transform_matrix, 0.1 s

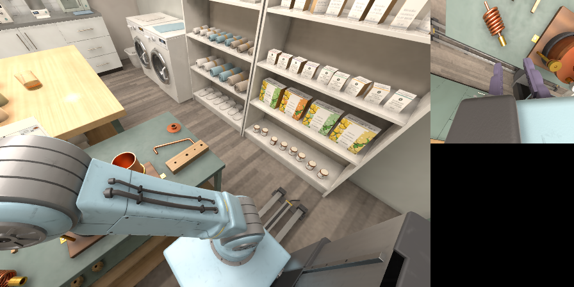R 368 551 206, 21 14 -97, 60 -80 1, 33. Base. Camera 0 134 644, 51 -43 -75, -65 -76 0
matrix: 0.774 0.597 0.213 0.368 0.580 -0.802 0.143 0.551 0.256 0.013 -0.967 0.206; gripper: 0.033
base: 0.000 0.000 0.000

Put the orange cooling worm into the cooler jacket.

matrix: 0.727 0.658 0.194 0.366 0.637 -0.753 0.164 0.566 0.254 0.005 -0.967 0.154
